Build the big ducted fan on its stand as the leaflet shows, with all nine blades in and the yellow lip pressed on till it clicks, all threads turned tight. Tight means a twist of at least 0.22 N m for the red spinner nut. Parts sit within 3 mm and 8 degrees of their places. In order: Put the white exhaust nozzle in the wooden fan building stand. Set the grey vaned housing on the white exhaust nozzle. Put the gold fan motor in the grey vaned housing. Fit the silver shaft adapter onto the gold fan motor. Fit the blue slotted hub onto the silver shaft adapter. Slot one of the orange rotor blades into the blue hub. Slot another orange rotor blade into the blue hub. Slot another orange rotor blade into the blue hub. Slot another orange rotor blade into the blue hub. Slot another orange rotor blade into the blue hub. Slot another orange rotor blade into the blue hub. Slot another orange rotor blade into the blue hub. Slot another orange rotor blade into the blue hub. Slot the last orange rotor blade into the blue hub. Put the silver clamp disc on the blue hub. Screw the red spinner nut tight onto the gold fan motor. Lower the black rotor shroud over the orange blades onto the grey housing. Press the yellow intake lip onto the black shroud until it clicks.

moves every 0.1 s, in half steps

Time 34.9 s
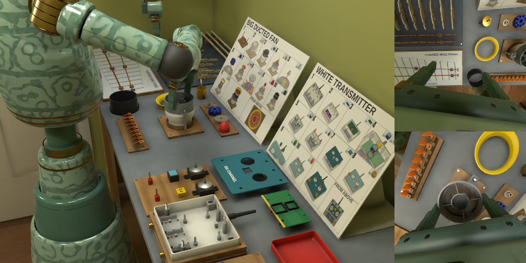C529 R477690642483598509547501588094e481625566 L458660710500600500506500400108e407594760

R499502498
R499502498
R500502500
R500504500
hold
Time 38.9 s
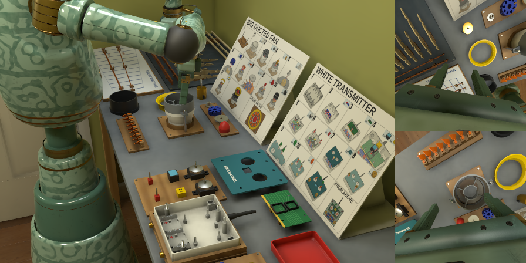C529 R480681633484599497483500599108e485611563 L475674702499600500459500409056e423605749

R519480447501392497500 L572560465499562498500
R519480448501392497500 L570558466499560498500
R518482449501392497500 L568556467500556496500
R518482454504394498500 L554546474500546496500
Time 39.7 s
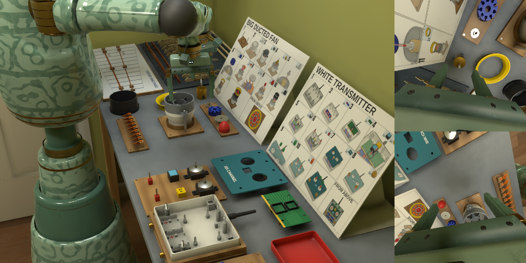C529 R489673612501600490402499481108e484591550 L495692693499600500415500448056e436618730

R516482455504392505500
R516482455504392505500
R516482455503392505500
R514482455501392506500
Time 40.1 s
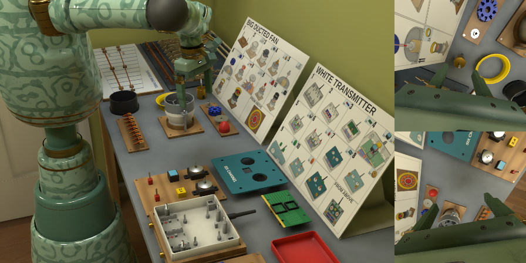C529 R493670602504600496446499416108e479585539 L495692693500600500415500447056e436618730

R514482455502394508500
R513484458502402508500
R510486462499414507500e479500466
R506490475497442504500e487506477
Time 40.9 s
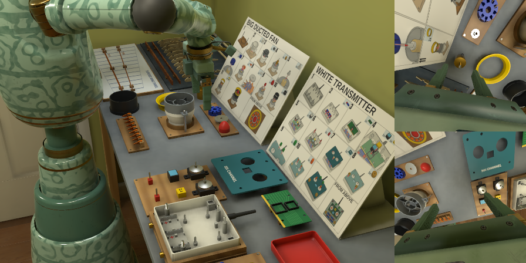C529 R496666592500600499526499403108e473582530 L495691693500600500415500447056e436618730

R499502498500500500500
R500498500
L501506502
L501526502
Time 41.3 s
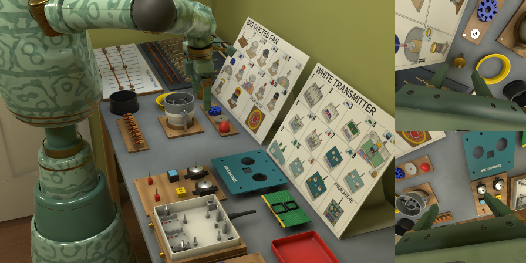C529 R496666592500600499526499403108e473582530 L495692693500600500415500447056e436618730

L501544502
L500552500
L500552500
L500544500
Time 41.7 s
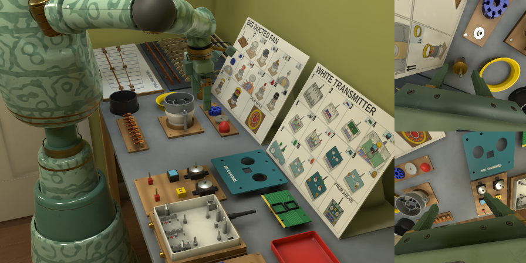C529 R496666592500600499526499403108e473582530 L495703693500600500415500447056e436624726

L500532500
L498516501
hold
L500500500
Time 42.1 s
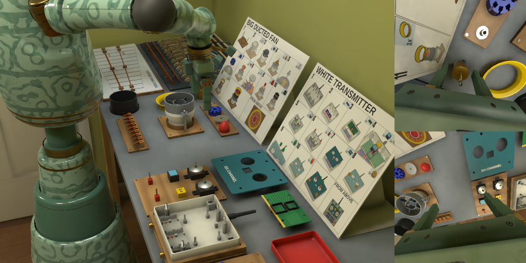C529 R496666592500600499526499403108e473582530 L495707694500600500415500448056e436626724

hold
hold
L499498498498500501474
hold
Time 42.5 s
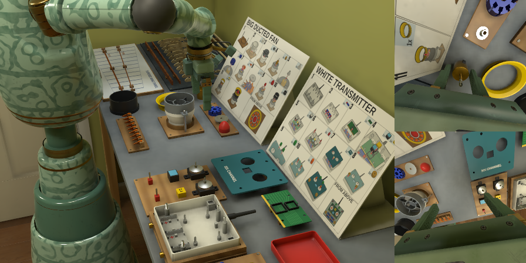C529 R496666592500600499526499403108e473582530 L495707693499600500415499447035e436626724

hold
hold
L496494497
L495474489500500500493
L490454476500500500504
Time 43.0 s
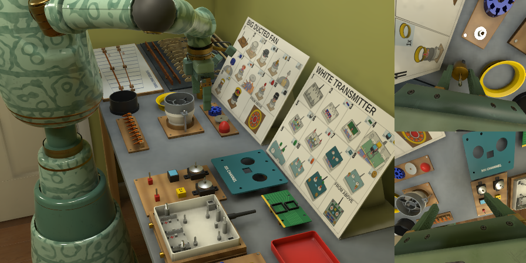C529 R496666592500600499526499403108e473582530 L495705692500600500415499447035e436625725

L484440452
L475436434500502500500
L472432425
L471436423501502502500
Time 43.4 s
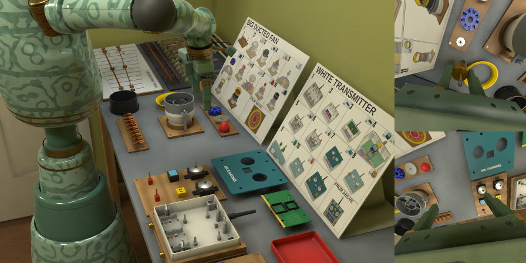C529 R496666592500600499526499403108e473582530 L491692680501600500415500448035e438619726

L470436419501504502500
L470440419
L467448414
L467464409498502501500
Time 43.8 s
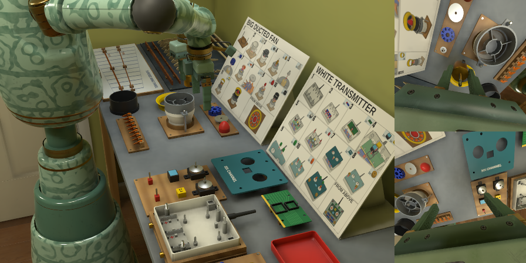C529 R496666592500600499526499403108e473582530 L485680663500600500414500449035e443613720

L465480406498504501500
L469496413
L476508432500502500500
L483516455
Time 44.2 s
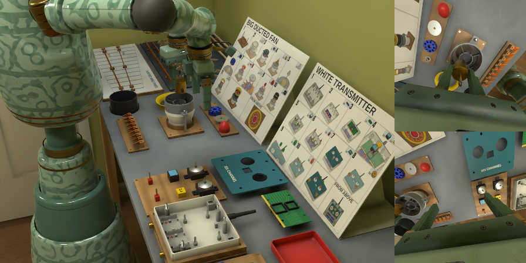C529 R496666592500600499526499403108e473582530 L479679645500600500413500451035e447612709

L491522478
L497524493
L497514499
hold
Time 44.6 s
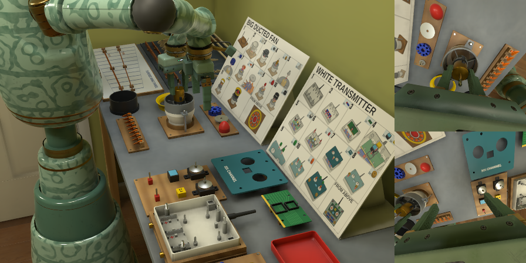C529 R496666592500600499526499403108e473582530 L478683642500600500413500451035e447615706

hold
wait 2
L500500500
L500504500
L501508497500502500500
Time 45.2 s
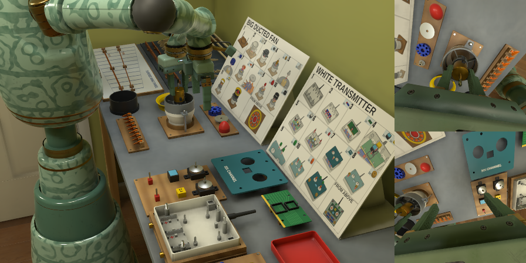C529 R496666592500600499526499403108e473582530 L478684642500600500413500451035e447615706

L502508499
L500508500
L498510501
L498510501
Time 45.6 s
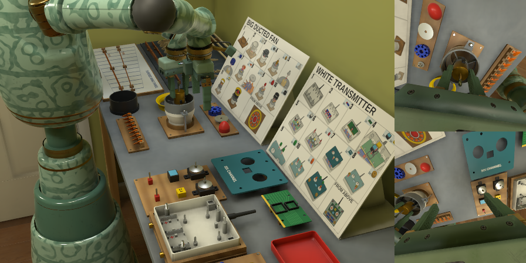C529 R496666592500600499526499403108e473582530 L478686642500600500412500452035e447617705

L500510500
L500508500
L500508500
L500508500
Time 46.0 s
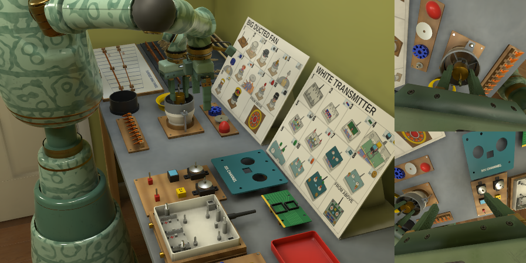C529 R496666592500600499526499403108e473582530 L478688642500600500412499452035e446618705

L500508500
L500508500
L500506500
hold
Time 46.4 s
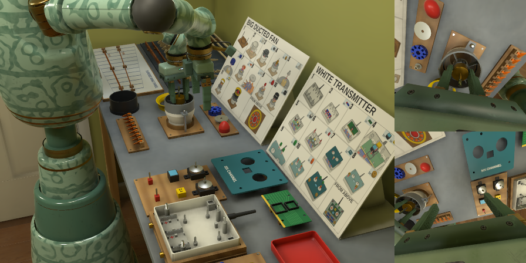C529 R496666592500600499526499403108e473582530 L478690642500600500412500452035e446619704

hold
L500500500500500500513
hold
hold
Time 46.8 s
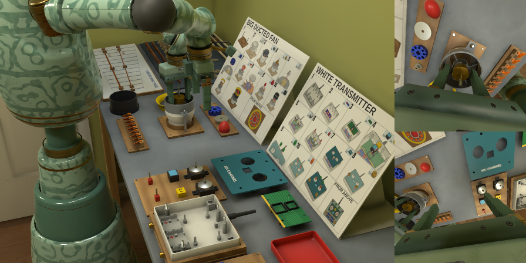C529 R496666592500600499526499403108e473582530 L478690642500600500412500452048e446619704

hold
L497490499
L497464499
L498440501
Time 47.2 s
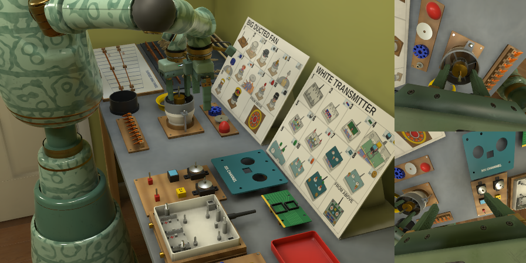C529 R496666592500600499526499403108e473582530 L478685642500600499412500452048e447618705

L502428504
L504434509
L513456518
L524480531
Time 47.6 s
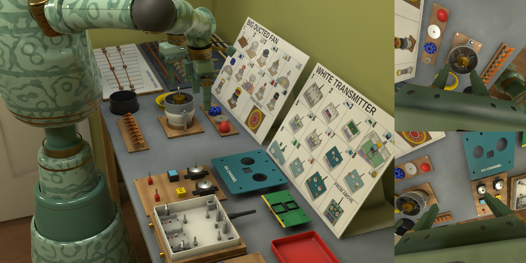C529 R496666592500600499526499403108e473582530 L480674644500600499412500452048e448609708

L534496543
L541514553
L547540560
L550562562
